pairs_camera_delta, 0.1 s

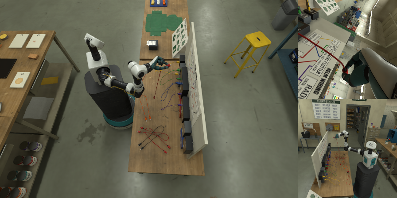R 126 -233 1116, 98 14 16, 5 -88 46, 3, tips 15 35 124, 16 60 125, 7 45 62, -10 43 56, -22 42 51. Base. Camera 1562, -5 -47 -88

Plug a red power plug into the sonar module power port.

position x=+2 y=+24 z=+45 rotation rx=+0.0 ry=-0.3 rz=-0.2 grip=-3 thumb thumb_x=+4 thumb_y=+32 thumb_z=-15 index index_x=+7 index_y=-33 index_z=-18 ring ring_x=+0 ring_y=+0 ring_z=+1 little little_x=+0 little_y=+0 little_z=+0 | base forward=+0 left=+0 turn_left=+0.0
